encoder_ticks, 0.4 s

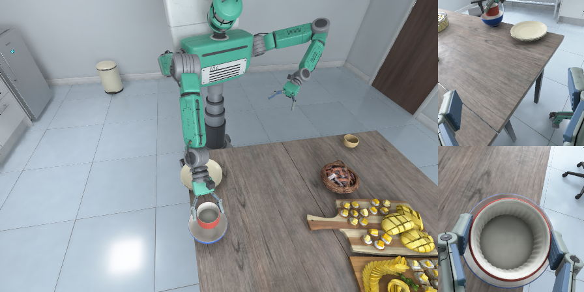R joints 116 7 -13 75 -38 7 -135, 747 -462 112, 70 -17 -69, -23 -97 0, 88. L joints 124 57 38 130 38 -9 54, 437 140 225, 29 -88 -38, -93 -35 8, 116. Torso joints 265. Base. Camera 1117 -658 860, -61 39 -69, 52 86 2
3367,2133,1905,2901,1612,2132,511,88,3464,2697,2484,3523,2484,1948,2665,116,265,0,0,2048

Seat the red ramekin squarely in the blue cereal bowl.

3357,2135,1907,2888,1610,2131,512,66,3464,2697,2484,3523,2483,1948,2665,116,265,0,0,2048
